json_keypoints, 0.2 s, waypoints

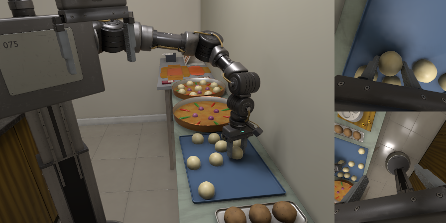R 481 64 487, 0 0 -100, 0 -100 0, 110. L 452 545 29, 0 0 -100, -27 -96 0, 51. Base. Camera 909 -89 578, -74 51 -43, 59 80 -6
{"right": {"points": [481.2, 64.4, 606.7, 481.1, 129.2, 486.6, 481.1, -0.8, 486.8]}, "left": {"points": [452.3, 544.7, 149.1, 442.5, 510.7, 29.1, 461.9, 579.0, 29.1]}, "base": [0.0, 0.0, 0.000]}

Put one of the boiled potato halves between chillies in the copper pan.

{"right": {"points": [480.1, 64.8, 606.6, 480.1, 129.6, 486.5, 480.1, -0.4, 486.7]}, "left": {"points": [401.3, 594.3, 209.1, 387.6, 562.2, 89.1, 415.7, 626.4, 89.1]}, "base": [-0.2, 0.0, 0.000]}
